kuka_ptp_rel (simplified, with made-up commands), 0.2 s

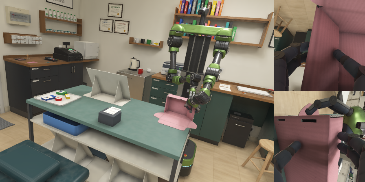R joints -47 5 106 -12 -97 38, 508 93 992, 84 9 -54, 54 6 84, 69, tips 0 -44 145, 12 42 147, -12 42 147. L joints -4 49 26 41 -112 110, 547 127 948, -70 9 -71, -8 -100 -5, 42, tips 0 35 145, 12 -24 147, -12 -24 147. Torso joints 714. Base. Camera 1919 191 1439, -88 -37 -29, -41 90 12

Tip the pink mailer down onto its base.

R: GRIP(67.6)
R: SET_index({index_x 0.0, index_y 1.1, index_z 0.0})
L: PTP_REL {A1 -0.10, A2 0.22, A3 -0.65, A4 0.28, A5 0.50, A6 -0.73}
L: GRIP(38.6)
L: SET_index({index_x 0.0, index_y 1.4, index_z 0.0})
L: SET_middle({middle_x 0.0, middle_y 1.4, middle_z 0.0})
